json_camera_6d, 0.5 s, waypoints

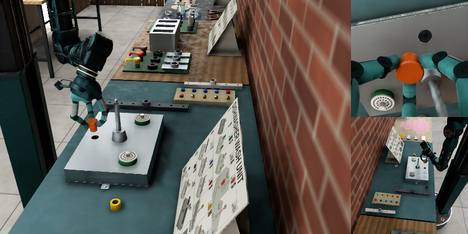R -266 14 1145, 4 84 54, 71 -40 58, 29, tips 0 -22 152, 20 11 152, -21 12 152. Base. Camera 1504, 0 -87 -49
{"arm": {"position": [-0.266, 0.014, 1.145], "rotation": [-0.702, -0.361, 0.614, 0.711, -0.400, 0.578], "gripper": 0.029, "thumb": [0.000, -0.022, 0.152], "index": [0.020, 0.011, 0.152], "middle": [-0.021, 0.012, 0.152]}, "base": [0.000, 0.000, 0.000]}

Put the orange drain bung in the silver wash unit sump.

{"arm": {"position": [-0.273, 0.020, 1.191], "rotation": [-0.628, -0.375, 0.682, 0.779, -0.311, 0.545], "gripper": 0.015, "thumb": [0.000, -0.001, 0.142], "index": [-0.007, -0.003, 0.136], "middle": [0.006, -0.004, 0.135]}, "base": [0.000, 0.000, 0.000]}
